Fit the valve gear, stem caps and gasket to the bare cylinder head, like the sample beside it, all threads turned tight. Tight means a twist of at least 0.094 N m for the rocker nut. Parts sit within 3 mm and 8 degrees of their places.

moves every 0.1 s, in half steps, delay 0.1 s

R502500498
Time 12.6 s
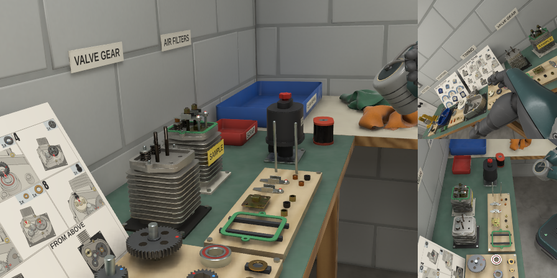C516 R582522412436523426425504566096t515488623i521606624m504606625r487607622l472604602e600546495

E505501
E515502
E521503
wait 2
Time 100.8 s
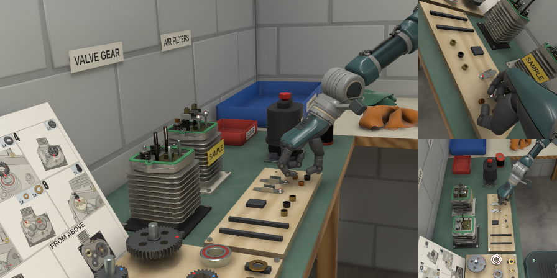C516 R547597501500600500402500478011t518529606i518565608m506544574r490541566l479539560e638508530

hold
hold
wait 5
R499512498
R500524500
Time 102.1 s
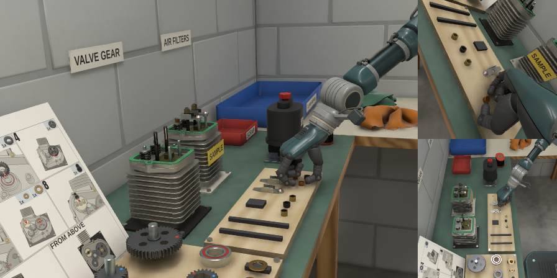C516 R547603502500600500402500478011t518529606i518565607m506544574r490541566l479539560e636511530

hold
Rt500505500i500496500
hold
Ri501496500
Ri501496500
Rt500501500i501496500
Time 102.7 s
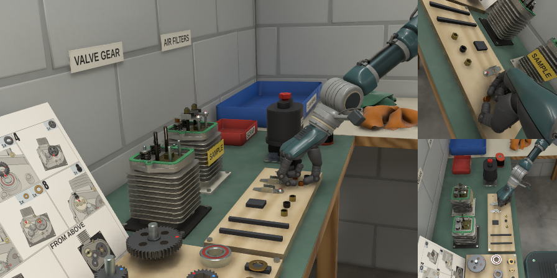C516 R547603502500600500402500478005t518533606i518562607m506544574r490541566l479539560e636512530

Rt500501500i500496500
Rt500502500i500496501
Rt500499500i499500500l500500499
Rt500502499i500498499m500500498r500500498l500500498
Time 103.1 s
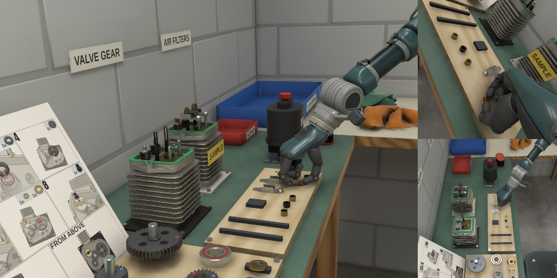C516 R547603502500600500402500478002t518534606i519558608m506544574r490541566l479539560e636512530

Rt500502498m500500497r500500497l501500497
Rt500504498i500497499m500500497
Rm500500497r500500497l501501497
Rm500500497r500500497
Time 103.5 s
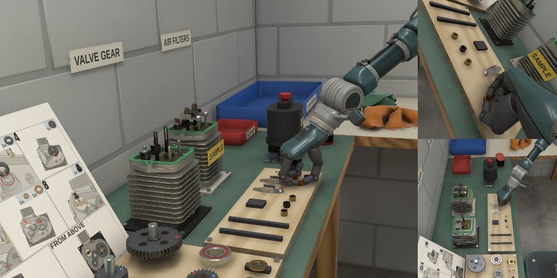C516 R547603502500600500402500478001t518535605i518558607m506544571r490540564l479539557e636512530

Ri501497499m500500497l500500498
Rm500500497r500500497l500500498
R498492497m500500497l500500498
R491480494i500497499m500500497r499501498l500501498
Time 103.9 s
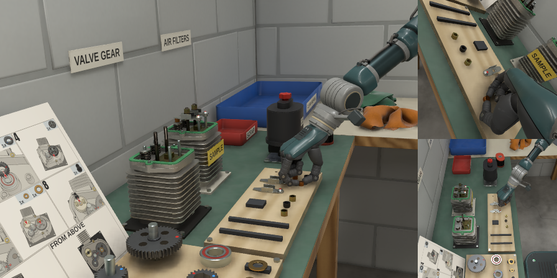C516 R547603502500600500402500478001t517535605i519558607m506544568r491540561l479540555e636512530

R470460489t501502500
R444444483t500501500i500498499m500500501l500501500e472506505
R421434475l500500501e454514508
R410430473500498503500m500500502r500500501e441518507
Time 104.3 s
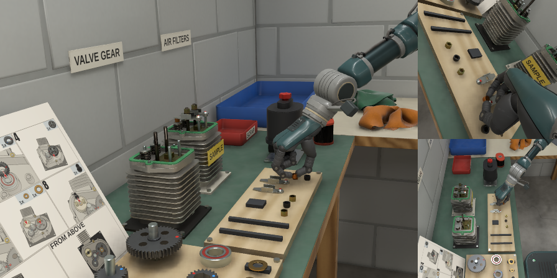C516 R541596500500600500402500478001t518535606i518557607m506544565r490541559l478541553e634512531

R406426473
R406424473
R407422472500500503500
R407422472
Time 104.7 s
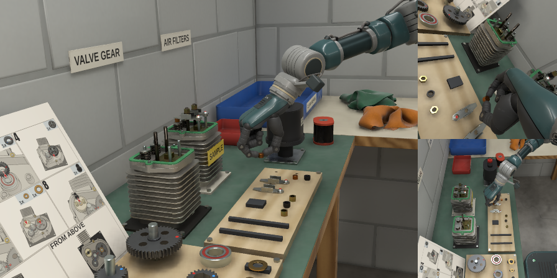C516 R522581495499600499403499477001t517534606i519558607m506544567r490541560l478540554e620516532

R407422472
R409424471500498503500
R410430473
R410440473
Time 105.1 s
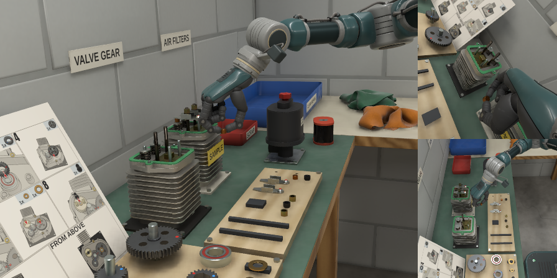C516 R502565490498600499403497477001t517534606i519558607m506544567r490541560l478540554e601519530

R408452474e410490475
R410468473500500503500
R416488474
R422506476
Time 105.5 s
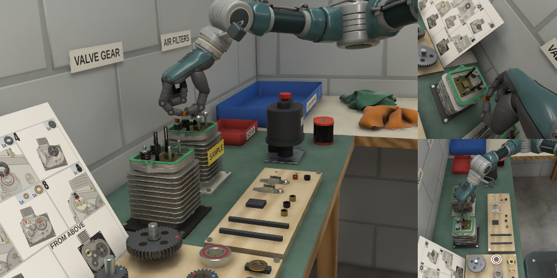C516 R483555485497600498403496477001t517534606i519558607m506544567r490541560l478540554e582517525

R440522481502500503500
R465536488
R487544495t501503499i501497499
R499538498i500498499
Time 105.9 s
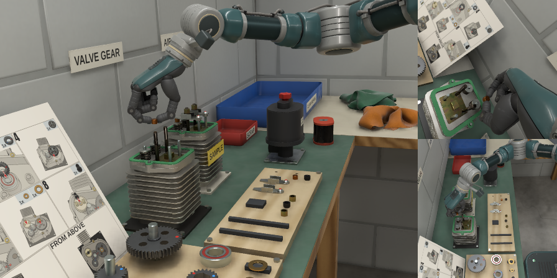C516 R470559481496600499403496476001t517534606i519558607m506544567r490541560l478540554e571520519

R502526499t500502499m500500501
R502512496t500502499l501500501
hold
hold
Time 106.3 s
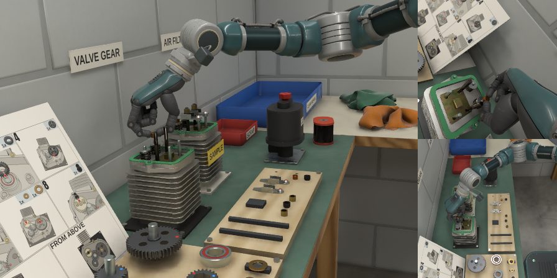C516 R469565482495600499403495476001t518535606i518558607m506544567r490541560l478540554e572522518

hold
hold
R502506499500500497500
R502512499502500496500
R502514496
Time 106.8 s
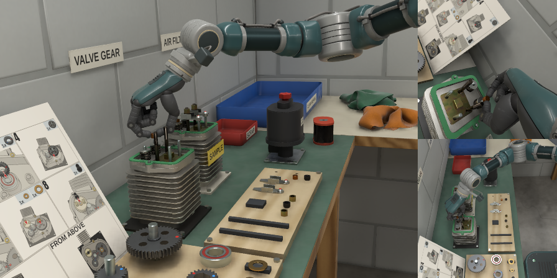C516 R470565482496600499403496476001t518535606i518558607m506544568r490541560l479540555e572523518

R502510496
R503506498
R502502499
hold
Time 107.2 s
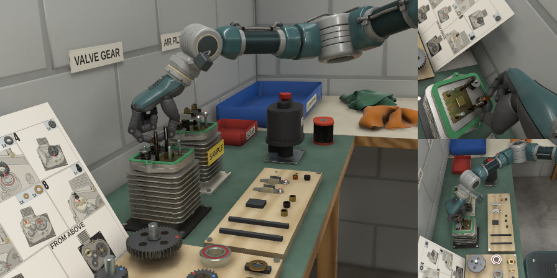C516 R470568481497600500403497476001t517535606i518558607m506544568r490541560l479540555e571523517

hold
Rt500501500i500499500
Rt500501500i500500501
Rt500499500i500501500
Rt500498500i500502499
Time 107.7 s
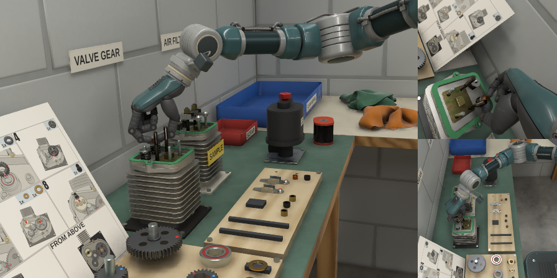C516 R470568482497600500403497476002t517534606i518558608m506544568r490541560l479540555e571523517

Rt500497500i500502499
Rt500497501i499503500
Rt500496500i499505500m500500502r500500502l500500502
Rr500499503
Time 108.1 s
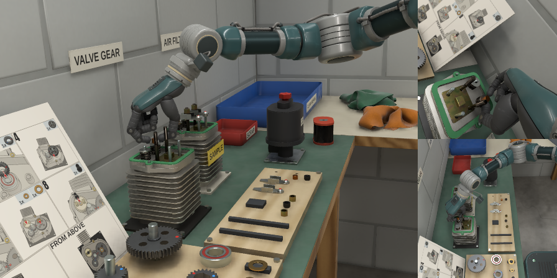C516 R470568482497600500403497476006t517531607i518561607m506544568r490541560l479540555e571523517

Rm500501503r500498503
Rm500500504r500499503l500500502
Rm500499504
Rm500499503r500500502
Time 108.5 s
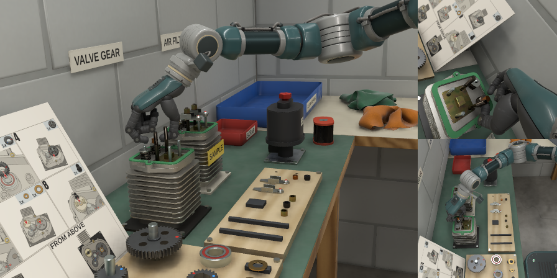C516 R470568482497600500403497476010t517529606i518565607m506544572r490540564l478540557e571523517

R500488497r500501502l500499501
R500468497
R513450501500506500500
R535442508500516500500l501500501e524472524
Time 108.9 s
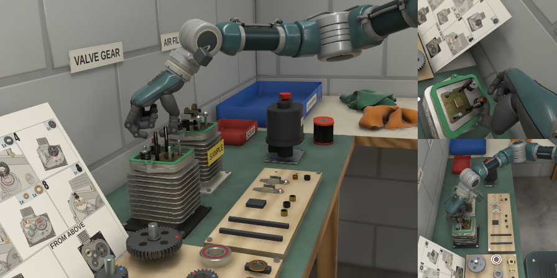C516 R470564482497600500403497477010t517529606i518565607m506543574r490540566l478539559e571522518

R562452515499530498500
R586476523499542498500
R599500526499550498500
R600516525499552498500
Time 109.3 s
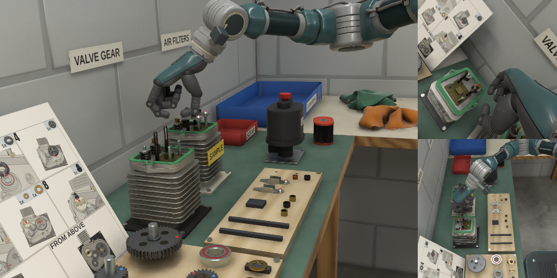C516 R484557486497600500400497500010t517529606i518565607m506543574r490541566l479540559e580518524

R599528523500552497500
R597538520500554497500
R597544520500554497500
R595550521499554496500
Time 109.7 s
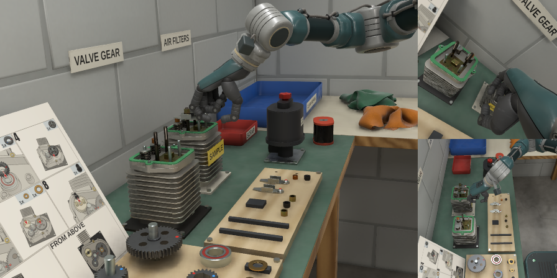C516 R504562491497600500407497538010t517529606i518565607m506543574r490541566l479540559e595520529

R594554522499552496500e553508507
R592556524500552497500e549506504
R588556529500554497500
R585558531500554497500
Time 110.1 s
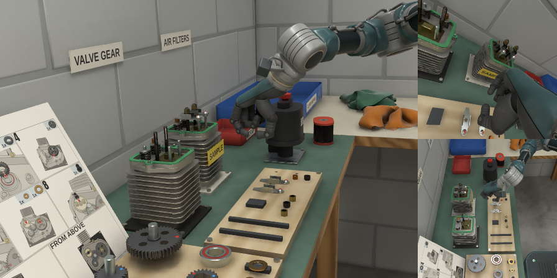C516 R523573496498600500428499569010t517529606i518565607m506543574r490541566l479540559e606522530

R577558537500552497500
R570558541500550497500
R564558543499546498500
R561558542499544498500
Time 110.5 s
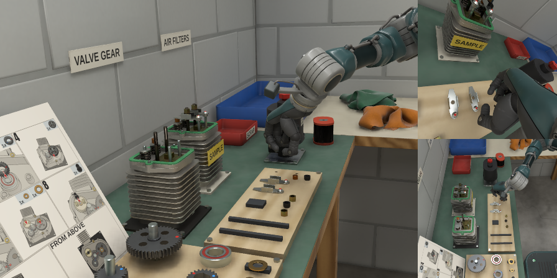C516 R539585505500600500458500591010t517529606i518565607m506543574r490541566l479540559e615525530

R547554533500536497500
R527548518502520499500
R509536506500508500500
R502516499500502500500
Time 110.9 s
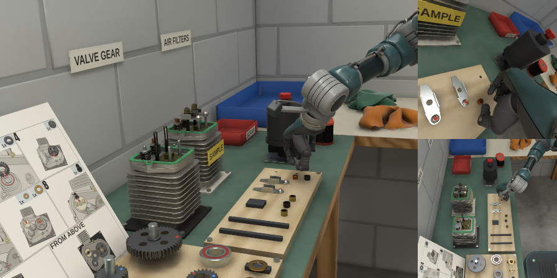C516 R547595511500600500477500597010t517529606i518565607m506543574r490541566l479540559e620527529

R500502497
hold
hold
R500510497
R500522500
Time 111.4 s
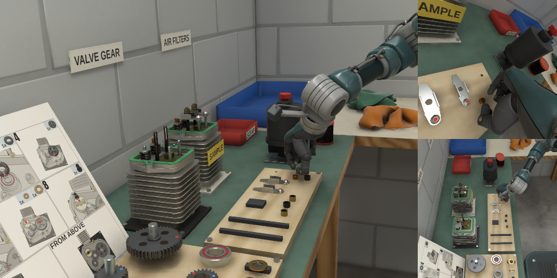C516 R547598511500600500478500597010t517529606i518565607m506543574r490541566l479540559e620528528

R502526499e496504498
R500520497
R500510497
hold
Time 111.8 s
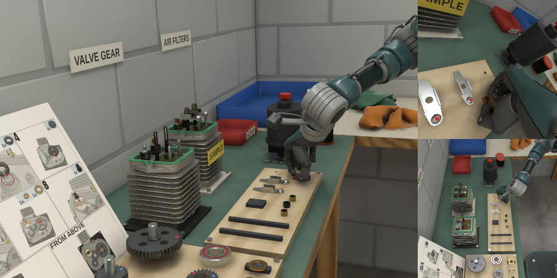C516 R547602511500600500478500597010t517529606i518565607m506543574r490541566l479540559e619529528

Ri500500501
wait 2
Rt500505500i500496501
hold
Ri500496500
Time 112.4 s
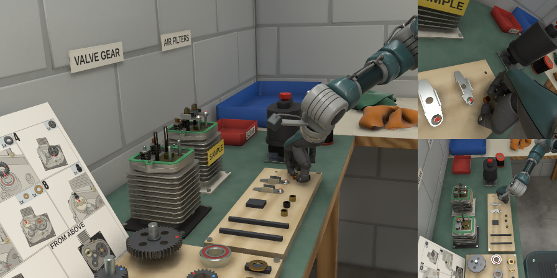C516 R547602511500600500478500597009t517530606i518564607m506543574r490541566l479540559e619529528

Rt500502500i500495500
hold
Rt500501500i500496501
Rt500498500i500500501
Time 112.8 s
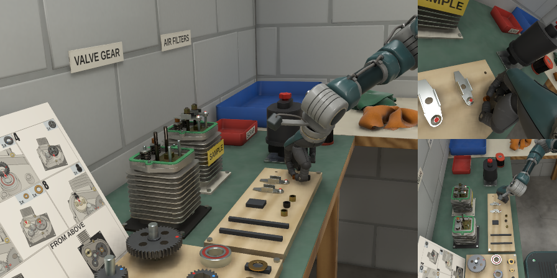C516 R547602511500600500478500597002t517534606i518559607m506543574r490541566l479540559e620529528

Rt500501499i500498499m500500499r500500498l500500499
Rt501502498m500500497r500500497l500500497
Rt501504498i501496498
Rm500500497r500500497
